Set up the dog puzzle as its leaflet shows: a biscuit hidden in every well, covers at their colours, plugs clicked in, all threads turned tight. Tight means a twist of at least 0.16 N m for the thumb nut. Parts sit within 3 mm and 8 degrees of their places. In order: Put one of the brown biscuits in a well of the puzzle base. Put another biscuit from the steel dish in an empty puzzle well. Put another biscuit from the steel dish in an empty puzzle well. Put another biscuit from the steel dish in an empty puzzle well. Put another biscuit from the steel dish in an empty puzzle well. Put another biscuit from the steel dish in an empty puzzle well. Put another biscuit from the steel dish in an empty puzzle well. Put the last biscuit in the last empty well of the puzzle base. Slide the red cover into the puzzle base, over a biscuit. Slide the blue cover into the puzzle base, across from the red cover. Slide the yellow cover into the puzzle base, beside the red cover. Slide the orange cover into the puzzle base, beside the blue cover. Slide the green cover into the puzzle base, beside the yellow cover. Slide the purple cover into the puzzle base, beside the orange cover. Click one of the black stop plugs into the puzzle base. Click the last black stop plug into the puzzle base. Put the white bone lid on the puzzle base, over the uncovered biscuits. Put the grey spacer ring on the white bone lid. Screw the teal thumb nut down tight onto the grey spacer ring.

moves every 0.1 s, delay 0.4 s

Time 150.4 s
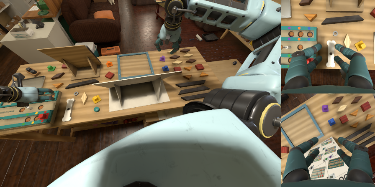C562 R534577358512594532594500466047t519468631i519532631m481533631r481468631e597534310 L377608302493590542599500517032t519524631i519477631m481476631r481524631e378542204

R504508504500498500500
R508518511500496500500
R513533521500493500500
R517545529500489500500
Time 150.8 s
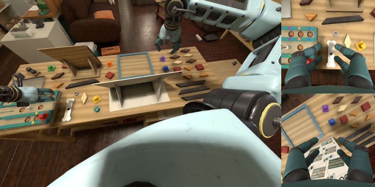C562 R534577358512594532594500466047t519468631i519532631m481533631r481468631e598534310 L377609302493591542599500517032t519524631i519477631m481476631r481524631e378542204

R521554536501485500500
R523559539501482500500
R524562540501481501500
R524563540501480501500
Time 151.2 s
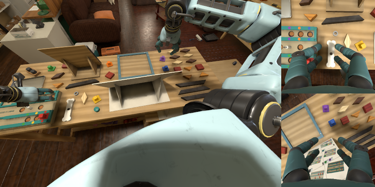C562 R536584363510594532596500471047t519468631i519532631m481533631r481468631e599538309 L377609302493590542599500517032t519524631i519477631m481476631r481524631e378542204

R525563540501480500500
R524561539502480500500
R522557535502483500500
R518550529502486501500
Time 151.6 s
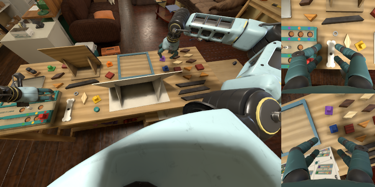C562 R543604376503594533600500490048t519468631i519532631m481533631r481468631e600543309 L377609302493590542599500517032t519524631i519477631m481476631r481524631e378542204

R513540520502490501500
R508530512
R504517505502497500500
hold
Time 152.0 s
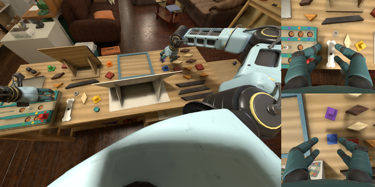C562 R550625389496595532599500512048t519468631i519532631m481533631r481468631e595546314 L377609302493591542599500517032t519524631i519477631m481476631r481524631e378542204

hold
R500500499
hold
hold
